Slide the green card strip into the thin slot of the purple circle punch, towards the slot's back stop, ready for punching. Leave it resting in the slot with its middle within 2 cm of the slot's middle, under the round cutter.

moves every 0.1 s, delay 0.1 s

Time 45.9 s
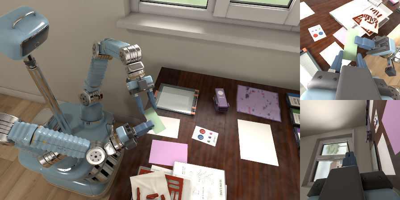C547 R502653363590479538520598508002e373642351 L498653378530570435409501459043e439645475

L499498501500500500510
L499498501500500500505
hold
hold
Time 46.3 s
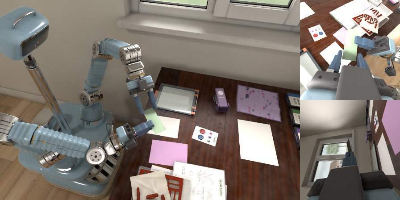C547 R502653363590479538520598508002e373642351 L498653378529570435409501459048e439645475

hold
hold
L499499501500500499500
L499498501501500498500
L499498501502500497500
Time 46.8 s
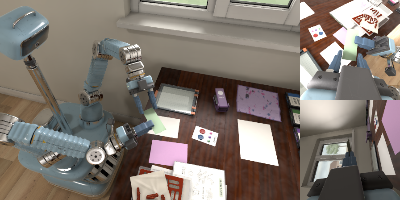C547 R502653363590479538520598508002e373642351 L498653378530570435409501459048e439645476

L499497500502500496500
L499498500502500496500
L499498500502500496500
hold
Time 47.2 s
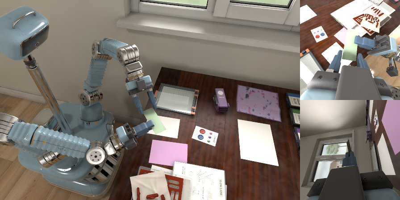C547 R502653363590479538520598508002e373642351 L498653378533571437409506459048e438644475

L500498501500500499500
hold
L499498501500500500495
hold
